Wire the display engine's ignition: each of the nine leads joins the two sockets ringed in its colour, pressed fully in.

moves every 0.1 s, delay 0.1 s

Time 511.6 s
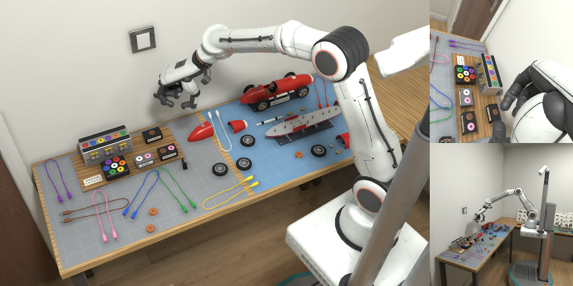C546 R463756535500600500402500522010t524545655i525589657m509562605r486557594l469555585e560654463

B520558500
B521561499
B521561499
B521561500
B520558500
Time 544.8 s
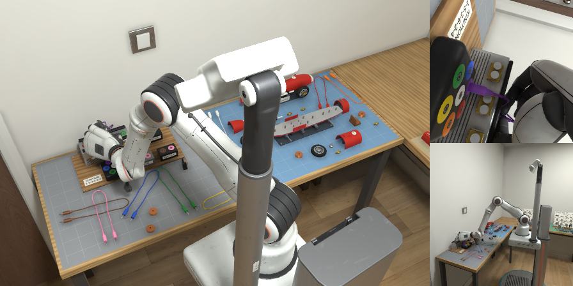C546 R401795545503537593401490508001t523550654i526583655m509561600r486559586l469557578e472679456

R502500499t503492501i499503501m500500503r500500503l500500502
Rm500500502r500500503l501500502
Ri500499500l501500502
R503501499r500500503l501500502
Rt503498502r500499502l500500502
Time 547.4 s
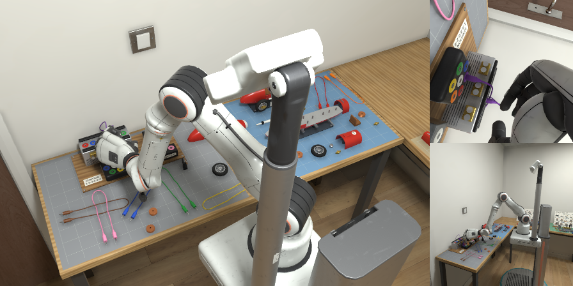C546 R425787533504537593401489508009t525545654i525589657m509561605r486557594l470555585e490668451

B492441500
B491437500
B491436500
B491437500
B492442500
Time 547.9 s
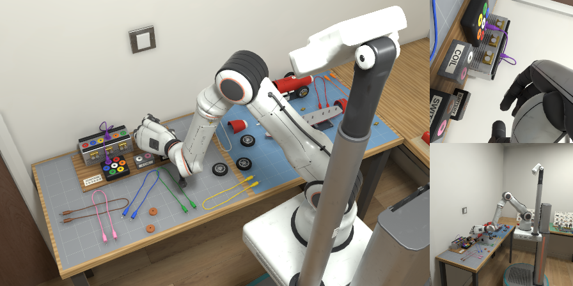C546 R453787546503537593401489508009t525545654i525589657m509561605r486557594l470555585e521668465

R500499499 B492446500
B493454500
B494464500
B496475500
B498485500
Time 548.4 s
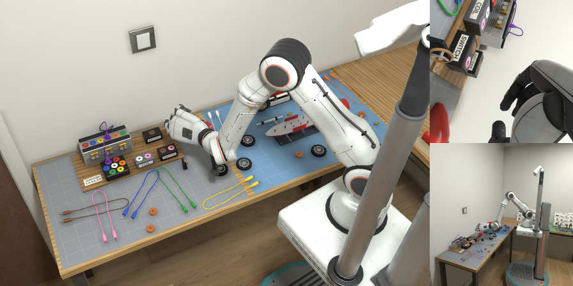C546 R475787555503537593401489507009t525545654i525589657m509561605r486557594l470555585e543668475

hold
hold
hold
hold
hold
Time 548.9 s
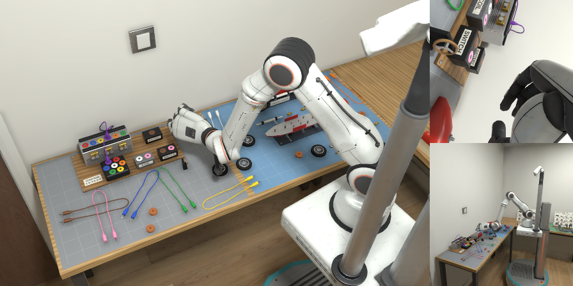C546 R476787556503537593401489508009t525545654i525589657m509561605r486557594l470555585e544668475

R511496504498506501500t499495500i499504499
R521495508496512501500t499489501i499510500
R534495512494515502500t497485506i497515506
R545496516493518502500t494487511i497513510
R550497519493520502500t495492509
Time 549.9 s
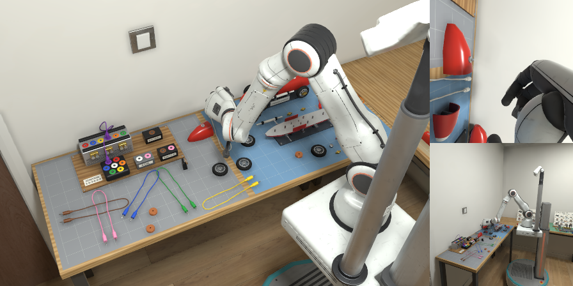C546 R518787571547557568422490562036t520527665i521607668m509562605r486557594l470555585e556660478

R551500520495520505500
R550500520495520505500
R551500521496520505500
R552500521496521506500
R552500520497521507500
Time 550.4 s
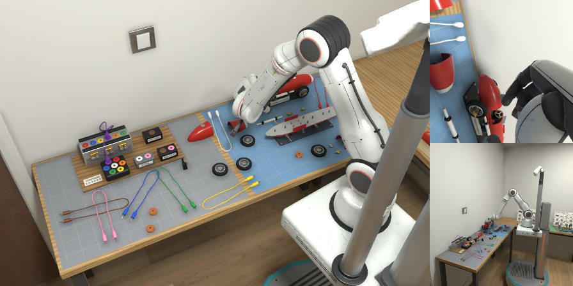C546 R547788581560569541452491587037t522526665i521607668m509562605r486557594l470555585e565658484

R552501521497521508500
R552501521498521509500
R553501521498522509500
R553502520499522509500
R553502520500521509500
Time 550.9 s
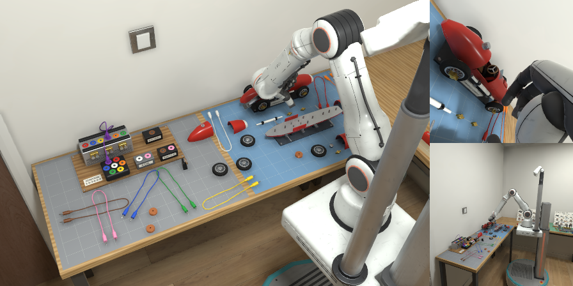C546 R575790591558581512492491599037t522526665i521607668m509562605r486557594l470555585e575659493

R554502520500521510500
R555502520501521511500
R555503520502522512500
R555504519502522512500
R553506518503521513500
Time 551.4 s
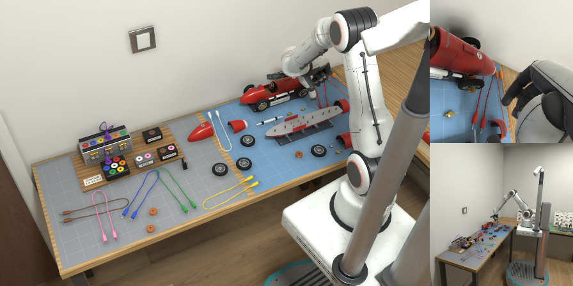C546 R603793601538592492534494594037t522526665i521607668m509562605r486557594l470555585e588662502

R551507517504521514500
R537506512503517512500
R522505506502512509500
R509503502502506504500
hold
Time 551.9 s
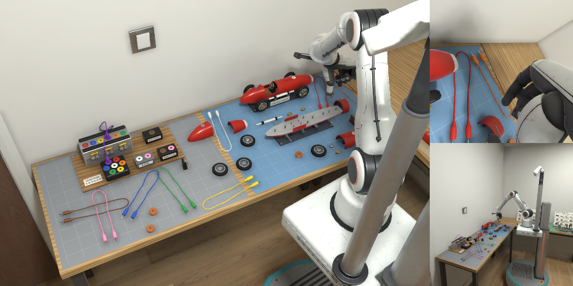C546 R619798607516598487559501580037t522526665i521607668m509562605r486557594l470555585e598666507

hold
hold
hold
hold
R499499498
R498499497
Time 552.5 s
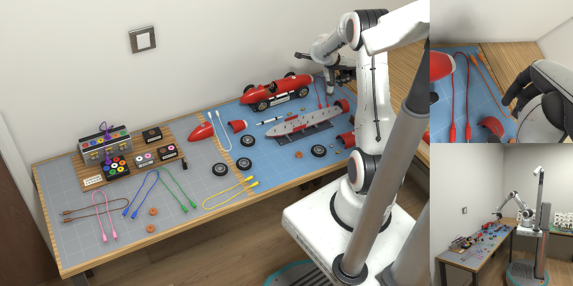C546 R619797607517598488559500581037t522526665i521607668m509562605r486557594l470555585e597666507

hold
hold
hold
R501504499498500498500
R501512498496500494500
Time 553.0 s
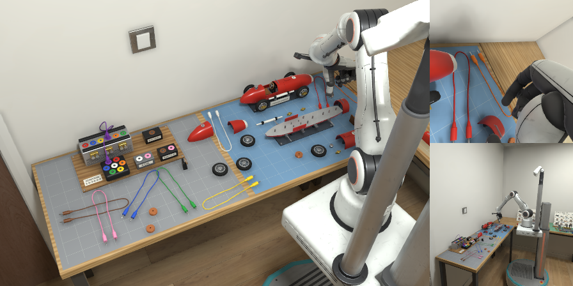C546 R619798607517598488559500581037t522526665i521607668m509562605r486557594l470555585e597667507

R500523498493500490500
R500530498492500489500
R500529498494500492500
R501523498
R501515499500500499500
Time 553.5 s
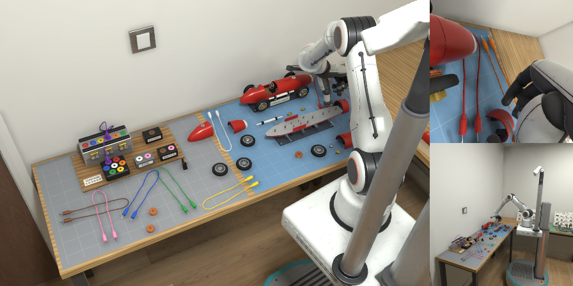C546 R620811606531592477559500580037t522526665i521607668m509562605r486557594l470555585e592679517

R500508500
R500503504
R502501508
R503499510
R503499511
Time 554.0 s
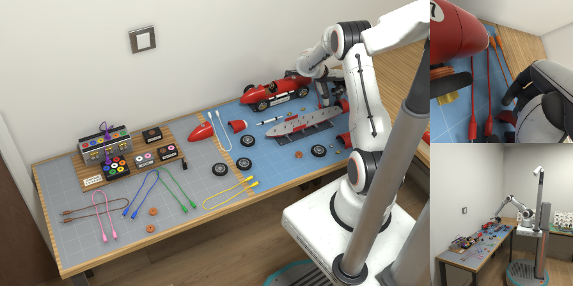C546 R621815608532592477560500580037t521526665i521607668m509562605r486557594l470555585e593683519

R502499510
R502499510t500500501
R503499510
R503500510
R503499511t501501500
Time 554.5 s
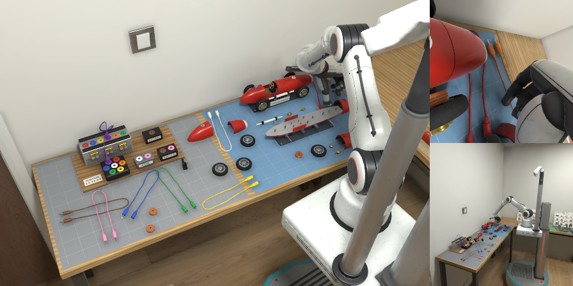C546 R622815614531592476560500580038t521525666i521607668m509562605r486557594l470555585e593687522

R502499510
R501499505
hold
Rt501500499
hold
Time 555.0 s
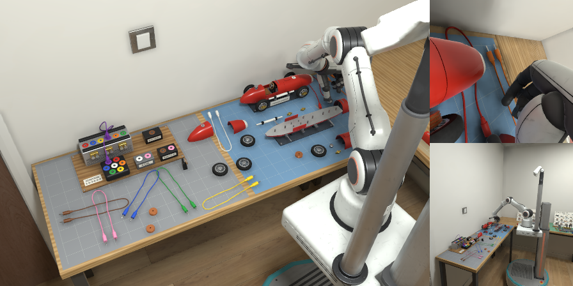C546 R623815618531592477560500580037t521526666i521607668m509562605r486557594l470555585e594689523

hold
hold
hold
R498495497t499500500
R496492496
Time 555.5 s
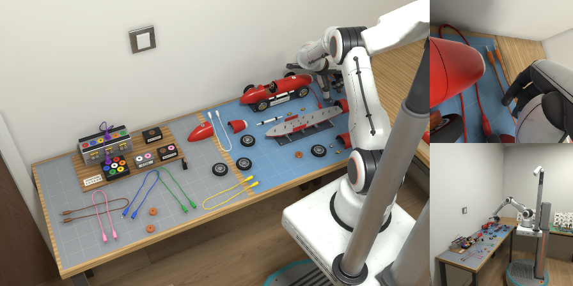C546 R622815618532592477560500580037t522526665i521607668m509562605r486557594l470555585e594688522

R491492502
R488495508
R488500512
R491505513
R496507508
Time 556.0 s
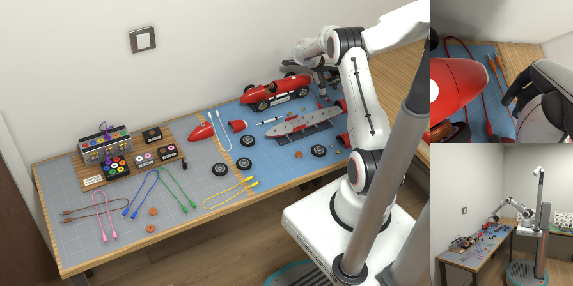C546 R617813621532592477560500580037t521526665i521607668m509562605r486557594l470555585e591692524

R500505503
R505502501
R509499503
R511499504
R510499504
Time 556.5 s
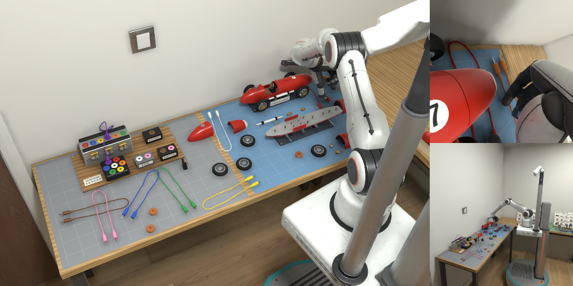C546 R619815624532592477560500580037t521526665i521607668m509562605r486557594l470555585e592695525

R508499502
R506499501
hold
hold
R500498499
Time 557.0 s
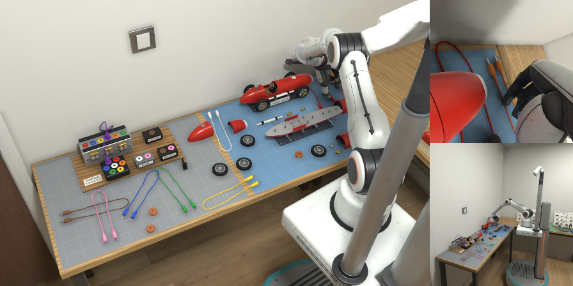C546 R623815626531592477560500580037t521526665i521607668m509562605r486557594l470555585e594696526

hold
hold
hold
hold
R499491499
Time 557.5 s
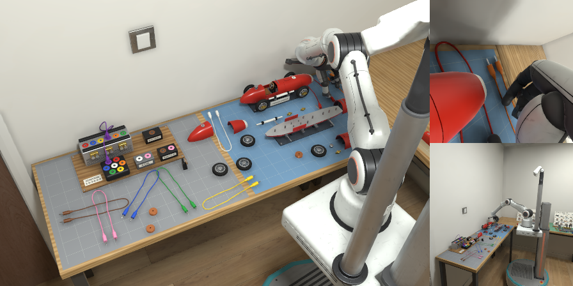C546 R623815626532592477560500580037t521526665i521607668m509562605r486557594l470555585e594695526

R499482496
R505475482
R513474468
R518474460
R519476459
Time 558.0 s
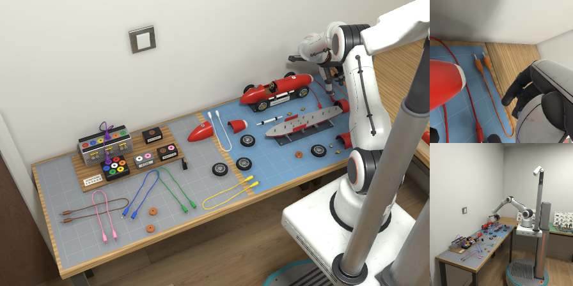C546 R626804617532592478559499581037t521526665i521607668m509562605r486557594l470555585e596679517

R517480464
R512486473
R507492485
hold
hold
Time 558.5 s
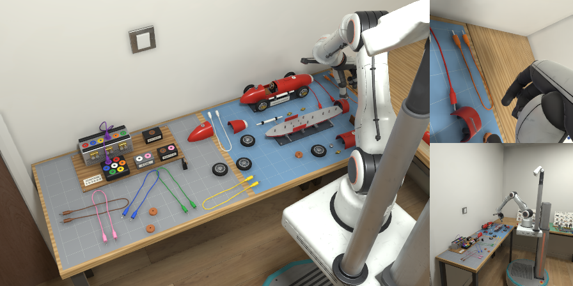C546 R633797603531592478559499581037t521526665i521607668m509562605r486557594l470555585e599668509

hold
hold
B504492500
B512479500
B520466500
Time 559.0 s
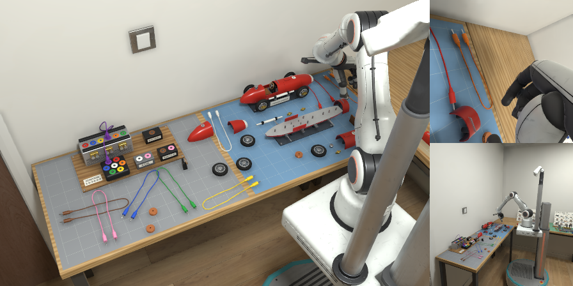C546 R634796606532592477559499580037t521526665i521607668m509562605r486557594l470555585e601669513

B524457500
B526454500
B524458500
B519465500
B511479500
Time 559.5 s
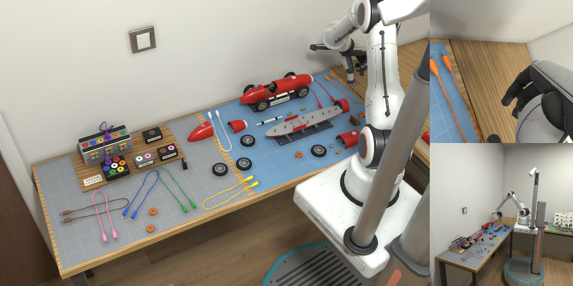C546 R646797629531592477560500580037t521526665i521607668m509562605r486557594l470555585e613669536

hold
hold
hold
hold
hold
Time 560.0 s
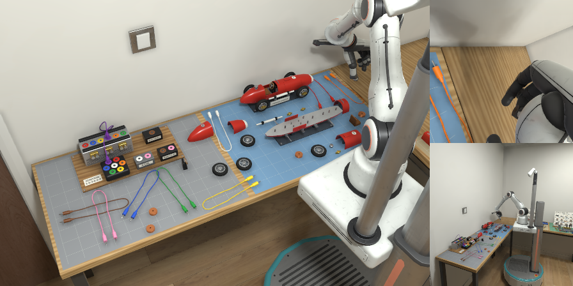C546 R648797631532592477560500580037t521526665i521607668m509562605r486557594l470555585e614669538

hold
hold
R499498498501497494500t500501499i500499498
R497498497502493488500t502507490i502494489
R494499495504488483500t503512489i503489489
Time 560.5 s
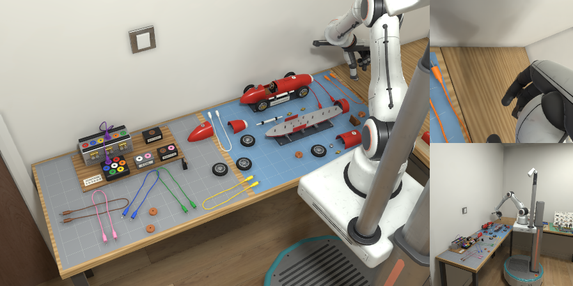C546 R648797631538590479557496582036t521527664i521606666m509562605r486557594l470555585e612669538

R492499494507484480500t503511492i503490492
R491500492509481480500t502508497i502491498
R491500491510479483500
R492500491510477489500i500495500
R494500491511477494500t500503500i500496500
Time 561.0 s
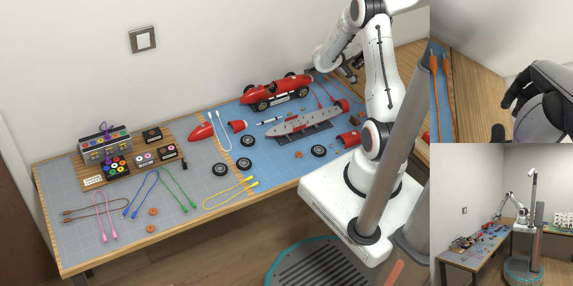C546 R645795630567573510521469593015t524540654i525592656m509562605r486557594l470555585e607668537

R495500490511477499500t500502500
R495501491511477504500t500502500
R495500491511478510500t500499500
R496500491511479516500t500503499i500495498m500500498r500500498l500501499
R497500492510480520500t500502500i499500500m500500501r499500500l500501500
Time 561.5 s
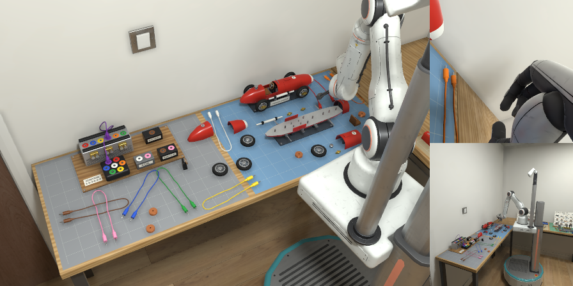C546 R641795628550570551485449585011t524542654i525589656m509562605r486557594l470555585e620666536

R498500493508481521500t500503499i500497499m500501500
R499500493507481522500t500500501i500502501m500500501r500500501l500500501
R499501494506480523500t500500501
R499500495505479523500
R500501496504478522500
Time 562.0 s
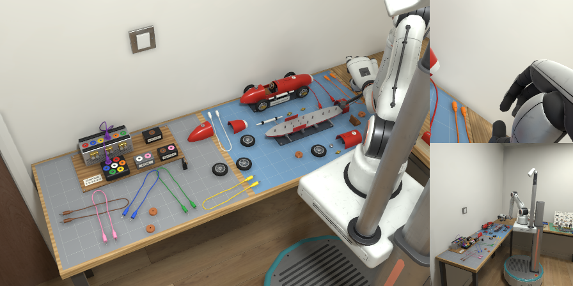C546 R636796626499572570480432570009t524545655i525588656m509562605r486557594l470556585e643673537

R500501497503477519500
R500501497502475516500
R499501498501473511500
R499501499500472507500
R498500500499471503500
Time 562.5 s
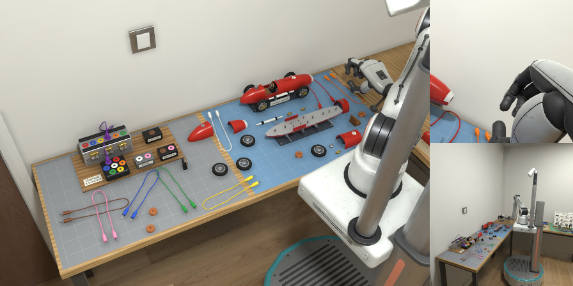C546 R633796624450563559470423557009t524545655i525588656m509561605r486557594l470556585e660688539

R498499501498471499500
R497499501497473495500
R496498502496473492500
R495497502496474489500
R494497502495475486500
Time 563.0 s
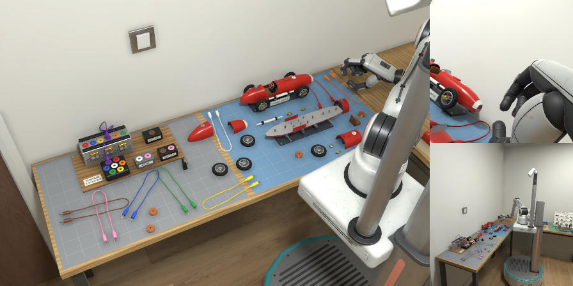C546 R630797623432570522439430537009t524545655i525588656m509561605r486557594l470556585e660699544

R493497502494477484500
R492497502494479483500
R491498501493480482500
R491498501493481481500
R490498501493481479500
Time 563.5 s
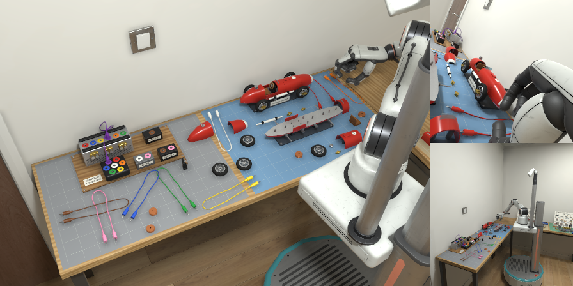C546 R628798622456589487410458512009t524545655i525588656m509561605r486557594l470556585e649703551

R490498500492483478500
R488499499492485477500
R487501498493485477500
R483504496494488483500
R480509493496492492500
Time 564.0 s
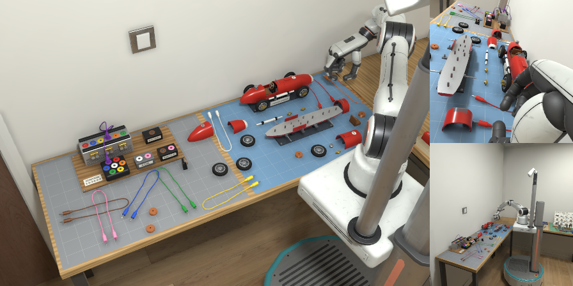C546 R624798621502594467401497486009t524545655i525588656m509561605r486557594l470556585e633707557

R485509492498496498500
R492504495
hold
hold
R500500499500501501500
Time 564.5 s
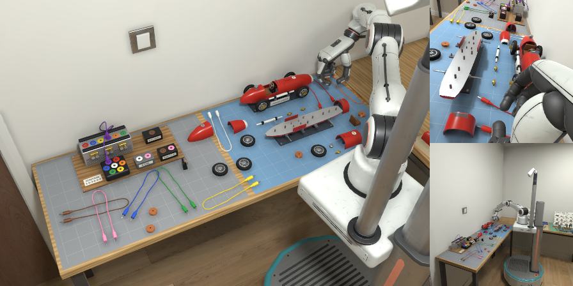C546 R619801619508593464402501481009t524545655i525588656m509561605r486557594l470556585e630708557

R501506496500503501500
R501514494500505500500
R501525493500508500500
R501532494500509500500
R502530495501506500500
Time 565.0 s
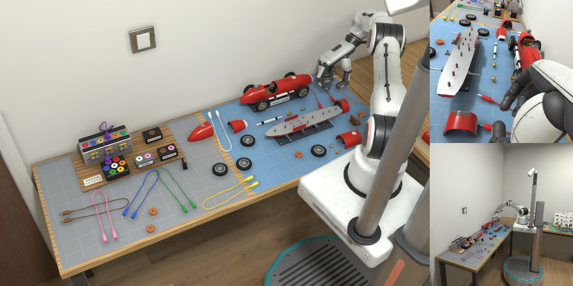C546 R619810617504593462400500490009t524545655i525588656m509561605r486557594l470556585e633709557

R501520497
R500512498
R499507499
R499503499500500500500
hold
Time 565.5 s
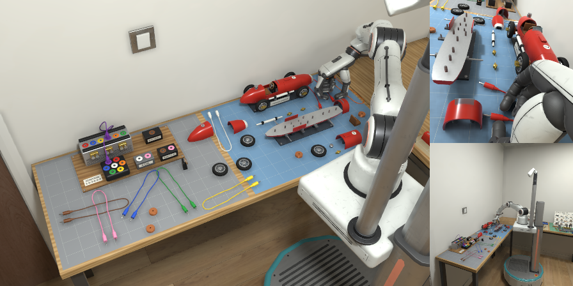C546 R620819616503593463400500494009t525545655i525588656m509561605r486557594l470556585e633712558

hold
Rt499503500i500497500
Rt499505500i500495500
hold
Ri501495500
Rt500503500i501495500
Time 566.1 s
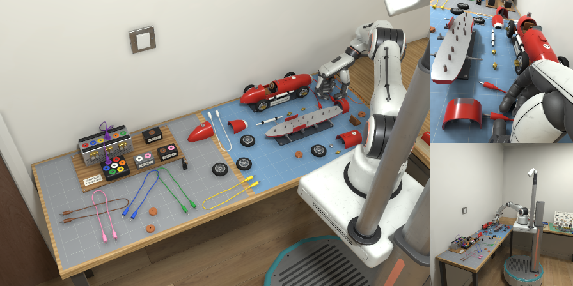C546 R620819616502593463400500494002t525549654i525584657m509561605r486557594l470556585e633712558

Ri501495500
Rt500503500i500495500
Rt500499500i499500500
Rt500502499i500497498m500501499r500500499l501500499
Rt500505497i501495496m500500496r500500496l501500496
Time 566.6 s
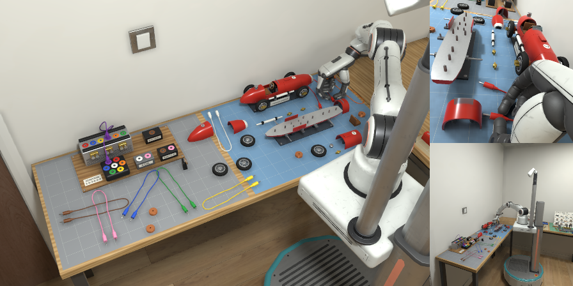C546 R620819616502593463400500494000t525550654i526579657m509561605r486557593l470556585e633712558

Rt501508497i502492496m500500495
Rt501508497m500500495r500500496l501501496
Ri501494498m500500495r500500496l501501496
Rt500504498i500497499m500500496r500500496
Rt500503499i500498499m500500496r500501496l500501497
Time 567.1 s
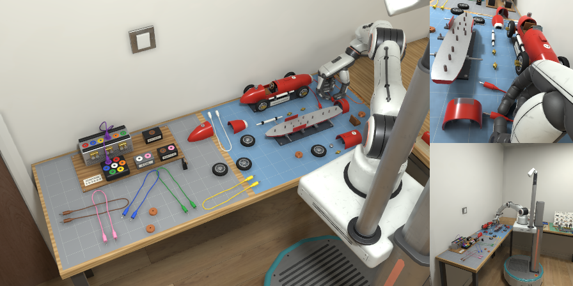C546 R620819616502593463400500494000t525552654i527578656m509562598r486557587l470557579e633712558

R500497499i500497499m500500496r499501496l500501497
R500491499501500500500m500500496r499501496l500501497
R500482499t500504499i501496499m500501496r499501497l500501497
R500468498502500500500
R500457498503500500500t500505498m500502498r500502498l500501498
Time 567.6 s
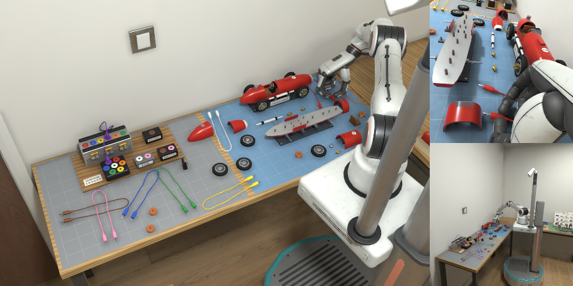C546 R620814616502593464400500494000t525551655i526578657m509562591r486558582l469559574e633705556

R500452498504500500500i500495498m500501498
R499451497504500500500t500506497i500494497r500502498
R498452496504500500500t501507497i501493497r499502499
R498452495504500500500t501508496i502493496
R497452493504500500500t501509496i502492495
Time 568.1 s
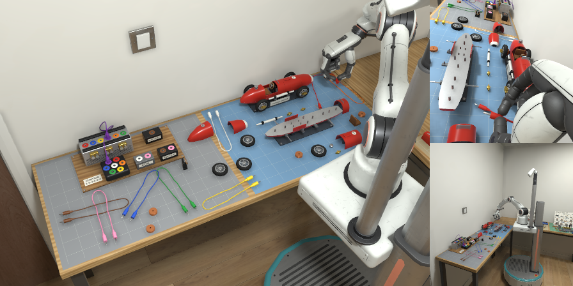C546 R619789615503596472400501494000t525552655i526578657m509564589r486560580l469559573e632683547

R496452491504499500500t501510496i502491495r500501499
R495453490504499500500i501491495
R495453490505499500500
R495453489505499500500
R494453488505499500500
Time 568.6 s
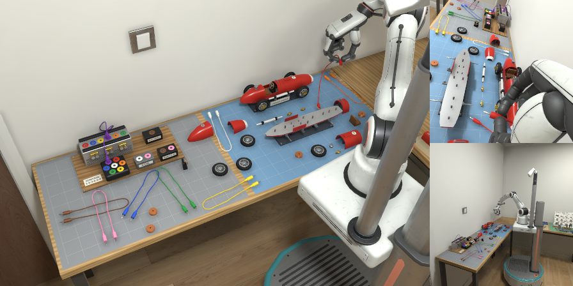C546 R617763612504598482400503493000t525552655i526578657m509564589r486561579l469560573e628665533

R494454488506500500500
R494454488507500500500
R494454487507499499500
R493454487507499499500
R493454487508499499500
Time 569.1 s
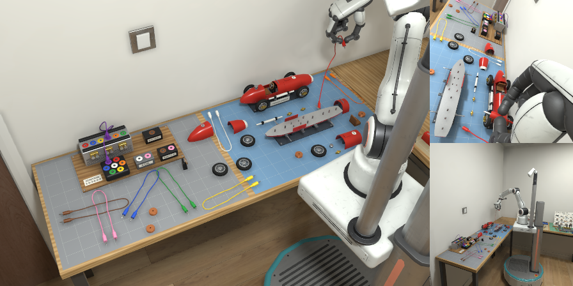C546 R614736605506600497400505492000t525552655i526578657m509564589r486561579l469559573e625651515

R494454487508499499500
R494454486508499499500
R494455486509498500500
R493456486509498499500t500509496i502492496
R491455485509498499500t500510495i502491495
